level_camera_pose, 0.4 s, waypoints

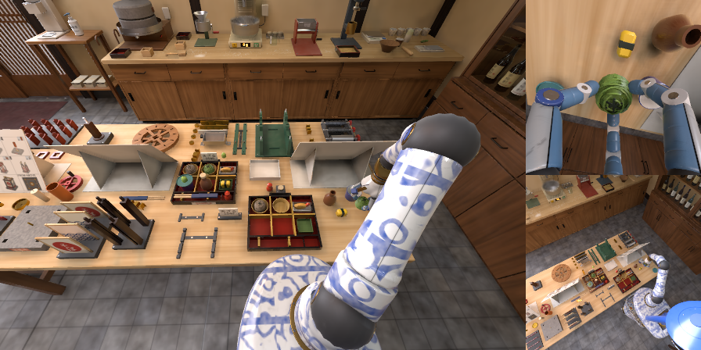R 407 711 444, 1 100 0, 18 0 98, 44, tips 0 -29 146, 26 15 146, -26 15 146. Base. Camera 825, 0 77 63, 100 0 0
R602678361501600500518500598044t500500500i500500500m500500500 B500500500

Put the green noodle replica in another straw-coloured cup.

R566672365500600500543500590029t500508498i490495496m510495496
